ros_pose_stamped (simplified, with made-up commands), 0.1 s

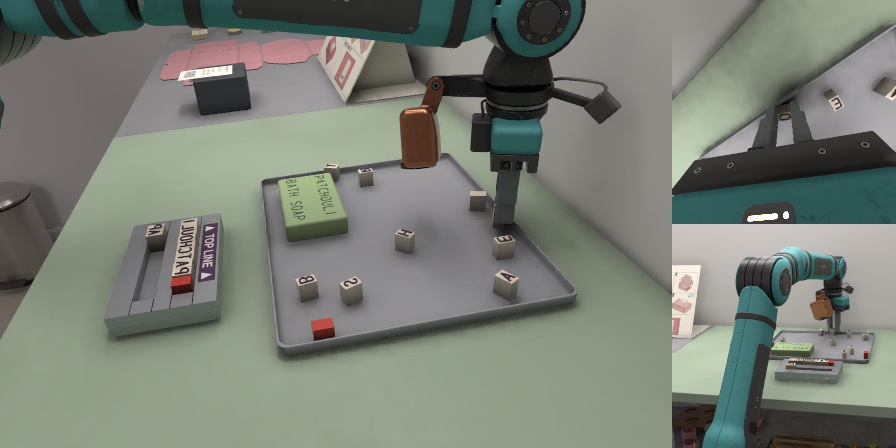R 909 78 31, 0 0 -100, -17 -99 0, 19. Camera 769 -464 349, -10 85 -52, 99 7 -8
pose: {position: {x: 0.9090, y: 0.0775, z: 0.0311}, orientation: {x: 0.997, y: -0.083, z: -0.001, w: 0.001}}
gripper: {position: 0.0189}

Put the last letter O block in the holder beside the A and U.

pose: {position: {x: 0.9055, y: 0.0771, z: 0.0566}, orientation: {x: 0.996, y: -0.088, z: -0.002, w: 0.001}}
gripper: {position: 0.0000}
